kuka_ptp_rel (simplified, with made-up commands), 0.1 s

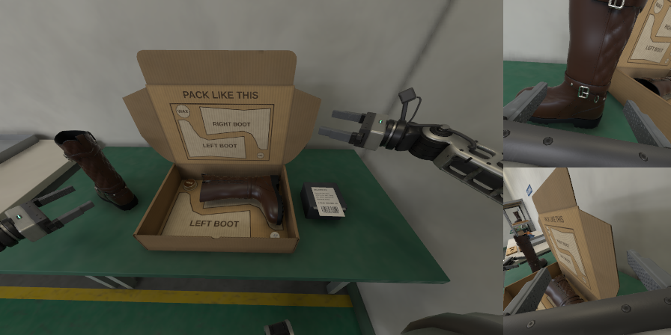R joints -9 73 8 107 -30 30 -76, 492 -317 311, 73 68 -6, 68 -73 0, 110. L joints 21 54 -21 53 -28 60 -105, 538 429 120, 74 -66 -12, -66 -75 1, 110. Torso joints 405. Base. Head -12 42. Camera 122 -17 525, 73 -15 -67, -21 -98 0

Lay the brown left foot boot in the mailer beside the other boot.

R: PTP_REL {A1 -0.13, A2 0.00, A3 0.14, A4 0.06, A5 -0.01, A6 -0.02, A7 0.01}
L: PTP_REL {A1 2.63, A2 -1.51, A3 -1.40, A4 -1.75, A5 -1.56, A6 0.21, A7 -0.05}
